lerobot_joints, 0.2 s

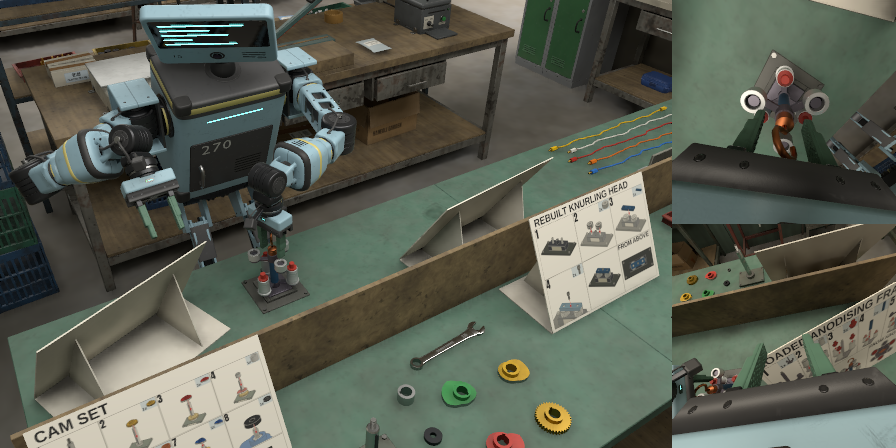R joints 107 64 -56 116 67 -85 -136, 560 -334 335, 71 3 -70, 5 -100 0, 50. L joints 113 -3 -86 66 -92 93 -2, 522 -74 146, -1 0 -100, -95 -32 1, 52. Torso joints 431. Base. Camera 1640 -552 1130, -69 41 -60, 51 86 0
{"right_j1.pos": 107.0, "right_j2.pos": 64.2, "right_j3.pos": -55.9, "right_j4.pos": 115.8, "right_j5.pos": 66.6, "right_j6.pos": -84.6, "right_j7.pos": -136.1, "right_grip.pos": 46, "left_j1.pos": 112.5, "left_j2.pos": -3.4, "left_j3.pos": -85.9, "left_j4.pos": 66.0, "left_j5.pos": -92.5, "left_j6.pos": 93.3, "left_j7.pos": -1.8, "left_grip.pos": 47, "t1.pos": 430.6, "forward.pos": 0.0, "left.pos": 0.0, "turn_left.pos": 0.0}

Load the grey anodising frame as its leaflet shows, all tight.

{"right_j1.pos": 107.0, "right_j2.pos": 64.2, "right_j3.pos": -55.9, "right_j4.pos": 115.8, "right_j5.pos": 66.6, "right_j6.pos": -84.6, "right_j7.pos": -136.1, "right_grip.pos": 46, "left_j1.pos": 112.5, "left_j2.pos": -3.4, "left_j3.pos": -85.9, "left_j4.pos": 66.0, "left_j5.pos": -92.5, "left_j6.pos": 93.3, "left_j7.pos": -1.8, "left_grip.pos": 11, "t1.pos": 430.6, "forward.pos": -0.1, "left.pos": 0.0, "turn_left.pos": 0.0}
